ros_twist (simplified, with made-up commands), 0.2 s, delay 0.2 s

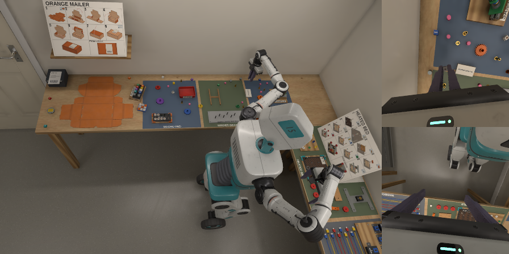R 303 -217 1064, 0 0 -100, 0 100 0, 128. L 232 723 877, 1 1 -100, 30 -95 0, 14. Base. Camera -496 -582 2394, 13 50 -86, 99 -8 10

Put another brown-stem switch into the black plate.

right_twist: {linear: {x: 0.000, y: 0.000, z: 0.000}, angular: {x: 0.00, y: 0.00, z: 0.00}}
right_gripper: {position: 0.128}
left_twist: {linear: {x: -0.253, y: -0.107, z: 0.001}, angular: {x: 0.00, y: 0.01, z: -0.11}}
left_gripper: {position: 0.000}
cmd_vel: {linear: {x: 0.000, y: 0.000}, angular: {z: 0.00}}
